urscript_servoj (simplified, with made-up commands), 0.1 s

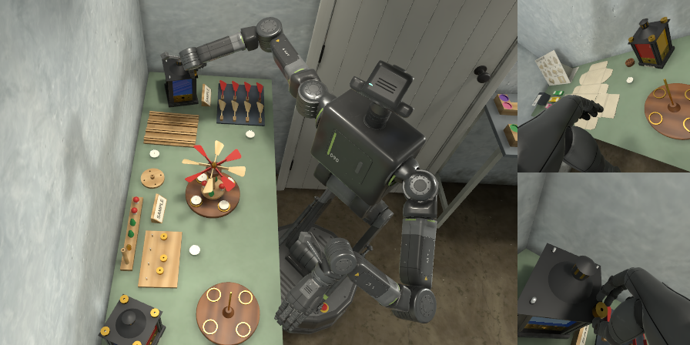R joints 84 112 -102 86 54 -92 117, 74 -779 180, -9 -8 -99, -74 -66 11, 24, tips 14 28 124, 24 67 125, 5 67 125, -10 41 59, -22 39 54. L joints 56 40 -37 116 44 -102 46, 483 203 287, 0 0 -100, -100 0 0, 96, tips 15 12 123, 21 -106 124, 4 -106 125, -13 -107 122, -28 -104 102. Torso joints 362. Base. Camera 939 374 1521, -45 -37 -81, -74 67 10
right: servoj([1.4633, 1.9503, -1.7718, 1.5009, 0.9382, -1.5973, 2.0459])
right: rq_move(191)
right: set_thumb([0.014, 0.028, 0.124])
right: set_index([0.024, 0.067, 0.125])
right: set_middle([0.005, 0.067, 0.125])
right: set_ring([-0.010, 0.041, 0.059])
right: set_little([-0.022, 0.039, 0.054])
left: servoj([0.9751, 0.6941, -0.6510, 2.0178, 0.7646, -1.7851, 0.7950])
left: rq_move(0)
left: set_thumb([0.015, 0.012, 0.123])
left: set_index([0.021, -0.106, 0.124])
left: set_middle([0.004, -0.106, 0.125])
left: set_ring([-0.013, -0.107, 0.122])
left: set_little([-0.028, -0.104, 0.102])
set_torso([0.362])
set_base([0.000, 0.000, 0.0000])

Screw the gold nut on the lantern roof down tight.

right: servoj([1.4300, 2.1257, -1.7800, 1.6914, 0.8069, -1.2721, 1.7528])
right: rq_move(190)
right: set_thumb([0.014, 0.027, 0.124])
right: set_index([0.024, 0.068, 0.125])
right: set_middle([0.005, 0.066, 0.125])
right: set_ring([-0.010, 0.041, 0.061])
right: set_little([-0.021, 0.039, 0.056])
left: servoj([0.9736, 0.6938, -0.6520, 2.0187, 0.7630, -1.7840, 0.7957])
set_base([0.000, 0.000, -0.0002])
